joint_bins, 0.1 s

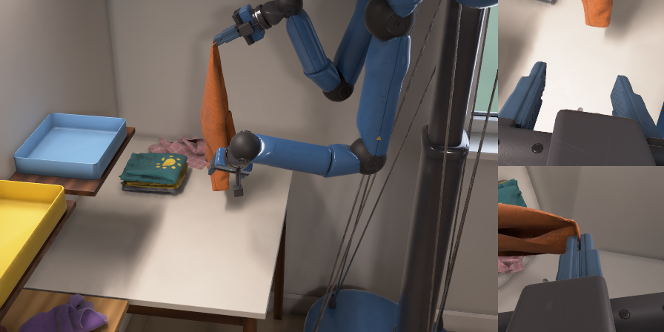R joints -33 15 139 -28 -98 -76, 529 -52 527, 87 0 -50, 50 0 87, 2. L joints 19 -3 109 43 -95 -93, 471 186 240, 34 -61 -72, -94 -21 -26, 69. Torso joints 826. Base. Camera 163 1789 1232, 13 -85 -51, -99 -15 0

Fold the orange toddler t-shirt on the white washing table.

128 128 128 128 128 128 2 128 128 128 128 128 128 186 128 128 128 128
